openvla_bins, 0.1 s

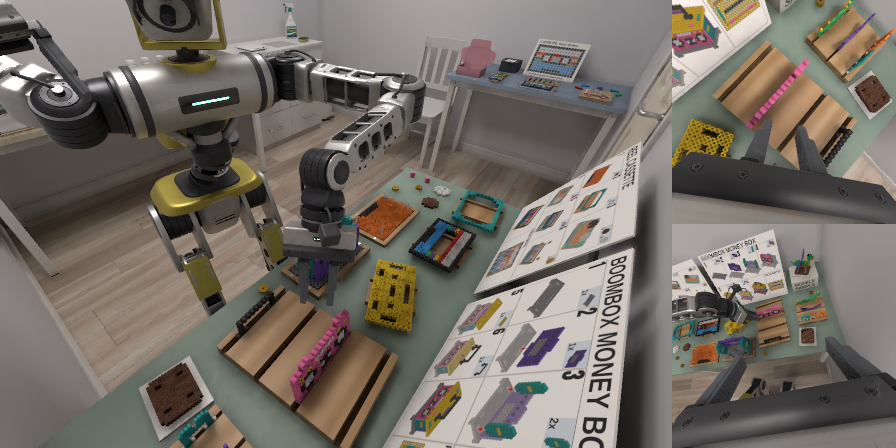R -357 -135 353, 57 80 20, -58 56 -59, 110. L -31 120 515, -7 97 25, -100 -9 5, 33. Base. Camera 1325, 3 -77 -64

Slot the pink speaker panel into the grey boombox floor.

128 128 128 128 128 128 255 130 133 122 127 139 138 77 128 128 128
